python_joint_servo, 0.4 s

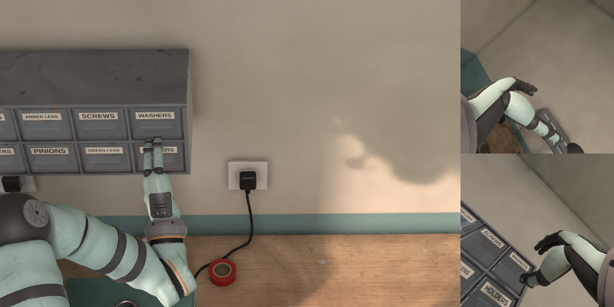R joints 114 42 139 118 144 137 -8, 356 -636 1366, 76 -64 -9, 7 -6 100, 52, tips 13 7 104, 18 72 105, 4 72 105. L joints 25 111 27 144 -125 24 -8, 269 103 1578, 10 -98 16, -99 -10 3, 81, tips 13 10 103, 18 -89 104, 3 -89 105. Torso joints 421. Camera -377 -83 2245, 51 -51 -69, -71 -70 -1
right.servo_j([1.990, 0.740, 2.431, 2.052, 2.512, 2.399, -0.145])
right.gripper.move(0.052)
right.move_thumb(0.013, 0.007, 0.104)
right.move_index(0.018, 0.072, 0.105)
right.move_middle(0.004, 0.072, 0.105)
left.servo_j([0.441, 1.936, 0.480, 2.509, -2.175, 0.416, -0.138])
left.gripper.move(0.081)
left.move_thumb(0.013, 0.010, 0.103)
left.move_index(0.018, -0.089, 0.104)
left.move_middle(0.003, -0.089, 0.105)
torso.move(0.421)

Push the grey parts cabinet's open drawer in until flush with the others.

right.servo_j([1.862, 0.609, 2.410, 2.241, 2.496, 2.673, -0.130])
right.move_index(0.017, 0.072, 0.105)
left.servo_j([0.441, 1.938, 0.480, 2.509, -2.178, 0.414, -0.133])
